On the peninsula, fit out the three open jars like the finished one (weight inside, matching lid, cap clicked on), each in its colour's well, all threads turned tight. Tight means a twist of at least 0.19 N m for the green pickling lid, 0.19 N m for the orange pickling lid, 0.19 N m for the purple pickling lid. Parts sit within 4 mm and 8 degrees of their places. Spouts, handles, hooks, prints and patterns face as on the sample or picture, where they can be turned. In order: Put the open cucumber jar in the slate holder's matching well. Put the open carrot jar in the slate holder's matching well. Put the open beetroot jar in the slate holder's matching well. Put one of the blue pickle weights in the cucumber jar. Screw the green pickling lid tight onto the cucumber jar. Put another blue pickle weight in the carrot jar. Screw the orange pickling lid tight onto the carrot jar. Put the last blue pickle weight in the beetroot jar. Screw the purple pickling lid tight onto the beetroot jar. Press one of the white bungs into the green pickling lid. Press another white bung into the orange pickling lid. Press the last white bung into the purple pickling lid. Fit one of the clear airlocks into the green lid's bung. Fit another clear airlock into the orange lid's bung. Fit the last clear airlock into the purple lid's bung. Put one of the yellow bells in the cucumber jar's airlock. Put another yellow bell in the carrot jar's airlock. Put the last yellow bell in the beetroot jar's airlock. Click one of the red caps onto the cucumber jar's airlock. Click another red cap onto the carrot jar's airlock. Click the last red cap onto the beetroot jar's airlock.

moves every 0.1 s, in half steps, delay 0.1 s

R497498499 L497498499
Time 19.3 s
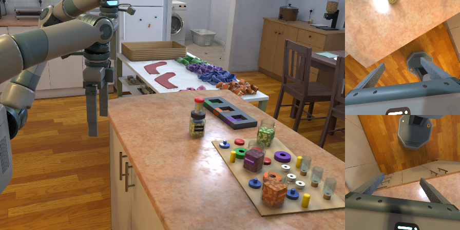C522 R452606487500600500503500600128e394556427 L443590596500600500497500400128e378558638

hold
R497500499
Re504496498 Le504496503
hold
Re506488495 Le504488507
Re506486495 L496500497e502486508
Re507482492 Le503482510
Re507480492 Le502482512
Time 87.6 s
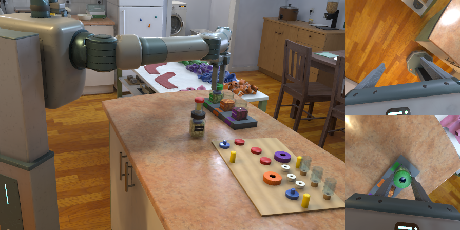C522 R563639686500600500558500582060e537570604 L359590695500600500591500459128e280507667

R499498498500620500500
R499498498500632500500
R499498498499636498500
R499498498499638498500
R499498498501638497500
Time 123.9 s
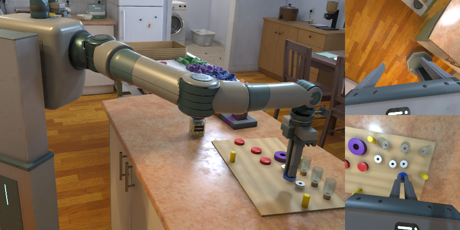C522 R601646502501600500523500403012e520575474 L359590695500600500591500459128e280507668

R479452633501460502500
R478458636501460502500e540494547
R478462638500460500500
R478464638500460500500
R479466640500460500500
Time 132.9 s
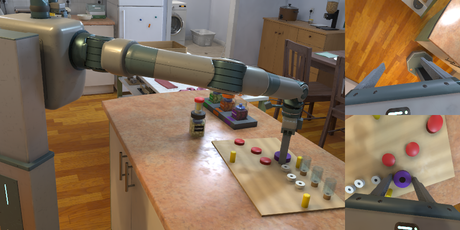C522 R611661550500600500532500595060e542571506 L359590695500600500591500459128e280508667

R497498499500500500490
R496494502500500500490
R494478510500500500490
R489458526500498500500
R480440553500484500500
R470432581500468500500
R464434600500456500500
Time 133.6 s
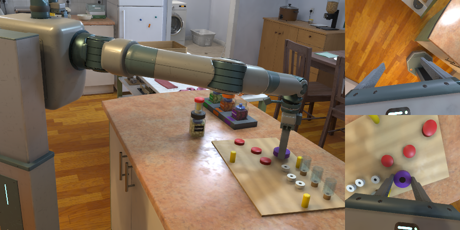C522 R610657554500600500530500595060e542570506 L359590695500600500591500459128e280508667

R462438608500450500500
R461444611500448500500
R460446613500448500500
R458450614500448500500e521492566 Le501500502
R458454617500448500500
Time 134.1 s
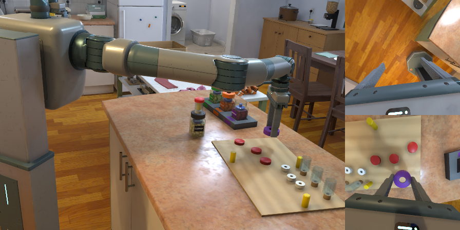C522 R603645575500600500497500600060e545570513 L359590695500600500591500459128e280508667

R457454620501446502500
R455454625500444500500
R457458620500446500500
R458462619500448500500
R458466619501448502500
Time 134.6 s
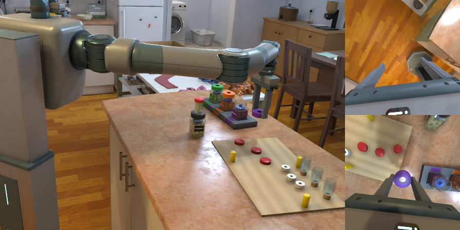C522 R596636599500600500461500592060e549568528 L359590695500600500591500459128e280508667

R457470620503448501500
R456476623502448499500
R456482618502448499500
R463498601500448500500
R469510579500450500500
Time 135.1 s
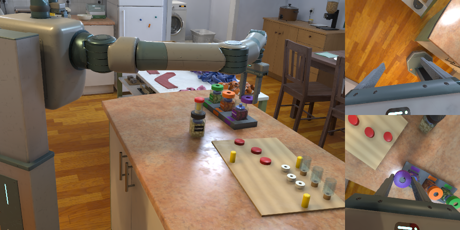C522 R588631624500600500430500572060e551566547 L359590695500600500591500459128e280507667

R480514549502464499500
hold
hold
hold
R497498499500500500500
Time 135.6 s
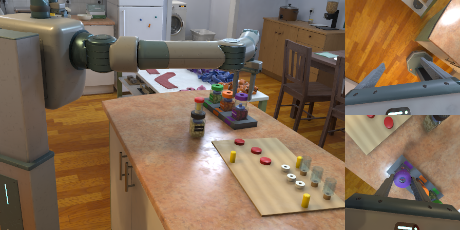C522 R584633635500600500416500554060e551566556 L359590695500600500591500459128e280508667

hold
R498502501
R498508501
R499518498
R499528498
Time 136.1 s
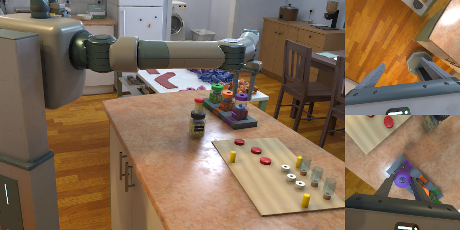C522 R584633635500600500416500554060e551567556 L359590695500600500591500459128e280508667

R499528498
R499520498
R497512499500524500500
R497504499500568500500
R497504499500610500500e498498505
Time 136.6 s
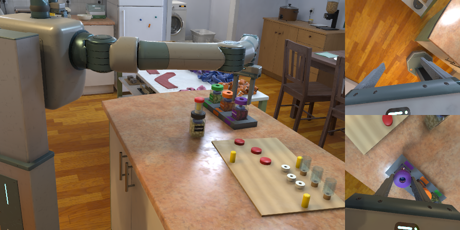C522 R584638635500600500417500556060e551568556 L359590695500600500591500459128e280508667

R497504499500636500500
R497504499500644500500
R497502499500648500500
R499502498500648500500
R499502498501650502500e499500507
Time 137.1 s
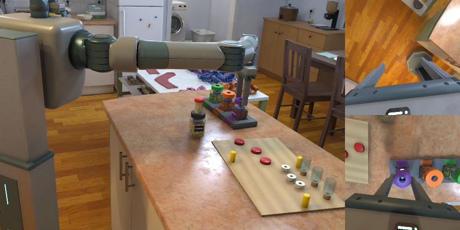C522 R584638635501600500488500599060e551568556 L359590695500600500591500459128e280507667

R499502498501650502500
R497502499500650500500
R497502499500648500500
R497502499502648499500
R498502501502648499500e500498504 Le505500502
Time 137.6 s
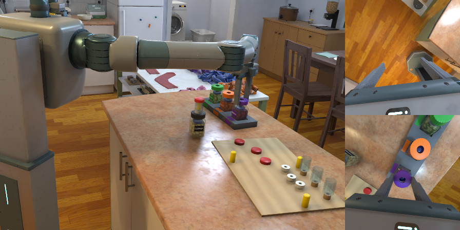C522 R584638635500600500579500561060e551568557 L359590695500600500591500459128e280507668

R500502500502650499500
R500502500502650499500
R500502500502650499500
R500502500502648499500
R500502500499648498500e500496504 Le504500503
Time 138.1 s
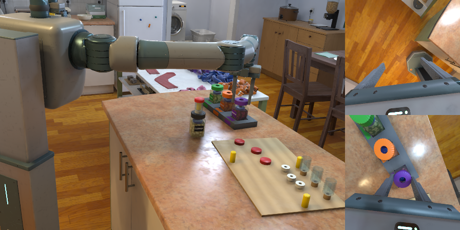C522 R584639635500600500593500463060e551568557 L359590695500600500591500459128e280507667

R500502500499650498500
R500502500499650498500
R500502500499650498500
R499502498501648497500
R499502498501648497500
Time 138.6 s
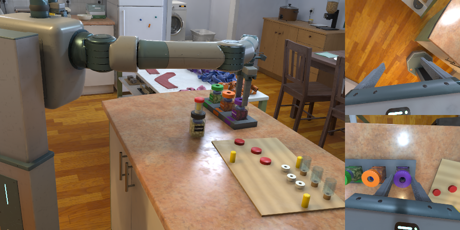C522 R584639635500600500516500401060e551568557 L359590695500600500591500459128e280507667

R499502498500650500500e498496505
R499502498500650500500
R499500498500650500500
R499500498499648498500
R499500498500648500500
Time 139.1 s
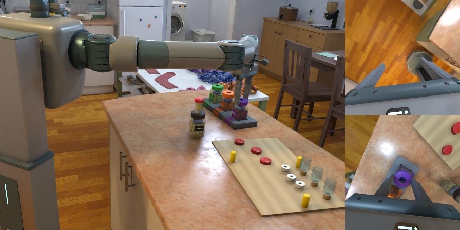C522 R584639635500600500423500436060e551567556 L359590695500600500591500459128e280507667

R499500498500624500500
R499500498500582500500
hold
hold
hold
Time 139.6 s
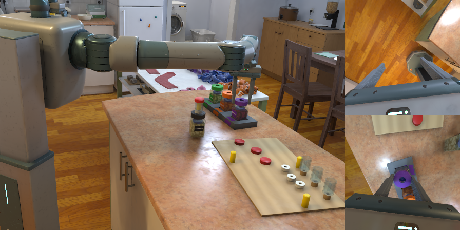C522 R584639635500600500400500505060e551568556 L359590695500600500591500459128e280507667

hold
R499500498500500500510
R499500498500500500509
hold
hold
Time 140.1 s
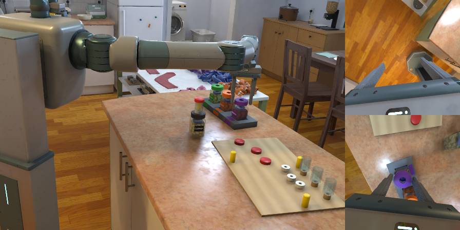C522 R585639635500600500400500507069e551568556 L359590695500600500591500459128e280507667

R497496499500492500500
R497496499500454500500
R497496499500410500500e498494510
R497498499500376500500
R497496499500362500500
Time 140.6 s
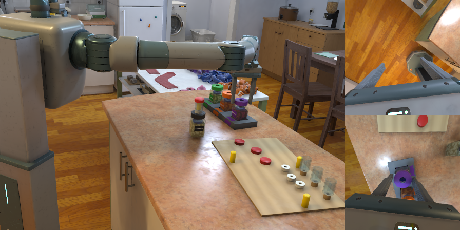C522 R585639635500600500401500487069e551568556 L359590695500600500591500459128e280507667

R497496499500356500500
R496498497500354500500
R497498499500354500500
R499498498500354500500
R499498498500354500500e498498505
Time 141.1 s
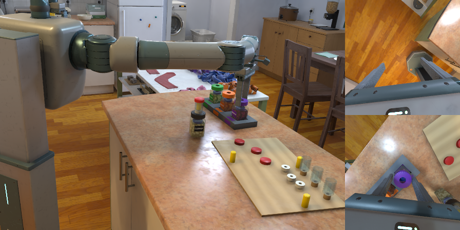C522 R584639635500600500457500410069e551568556 L359590695500600500591500459128e280507667

R497498499500354500500
R497496499500354500500
R497496499500352500500
R496496497500352500500
R496498497500354500500
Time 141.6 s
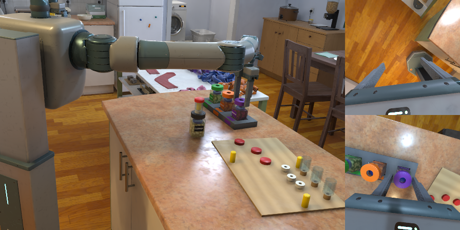C522 R584639635500600500555500416069e551568557 L359590695500600500591500459128e280507667

R498498496501354502500e498498505
R499498498501354502500
R499498498500354500500
R497496499500354500500
R497498499500354500500
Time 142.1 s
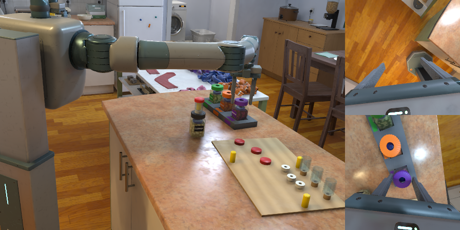C522 R585639635500600500600500503069e551568556 L359590695500600500591500459128e280507667

R497496499500360500500
R497498499500398500500
R497498499500442500500
hold
R497496499500494500460
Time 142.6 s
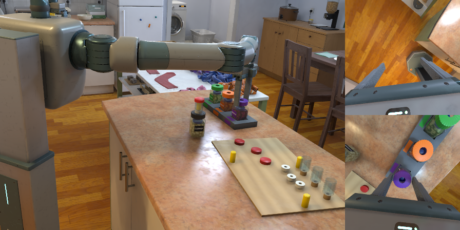C522 R584639635500600500565500576069e551569556 L359590695500600500591500459128e280507667

R497496499500500500460
R499496498500500500460
R499496498500500500490
R497496499500508500490
R497496499500544500490e497496504
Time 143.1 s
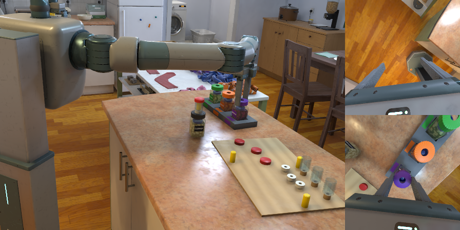C522 R584639635500600500563500578059e551569556 L359590695500600500591500459128e280507667

R497498499500584500500
R497498499500616500500
R497498499500630500500
R497498499501636497500e498496505
R497498499501638497500
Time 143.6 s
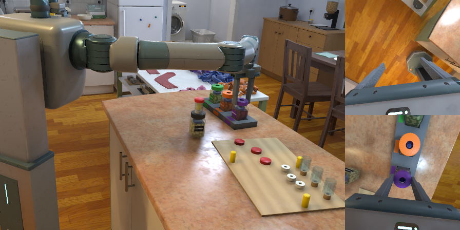C522 R584639635500600500594500534059e551569557 L359590695500600500591500459128e280507667

R497498499502638499500
R499498498500638500500
R499498498500636500500
R497498499500636500500
R497498499501638497500e499498503
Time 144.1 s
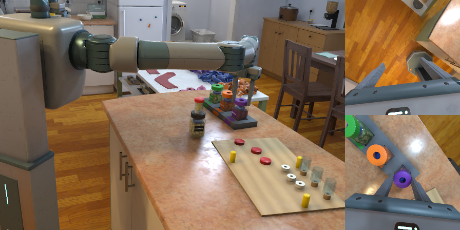C522 R584640635500600500582500443059e551568557 L359590695500600500591500459128e280507667

R497498499501638497500
R497498499499638498500
R499498498500638500500
R499498498500638500500e499496507 Le504500503
R499498498500638500500
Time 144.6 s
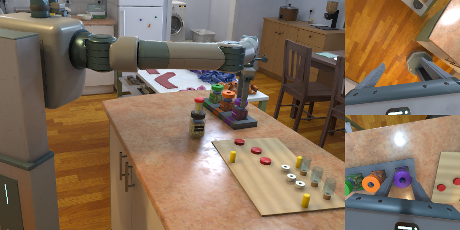C522 R584640635500600500500500400059e551568556 L359590695500600500591500459128e280507667

R499498498499638498500
R497498499499632498500
R497498499499610498500
R497496499499582498500
R499496498500556500500
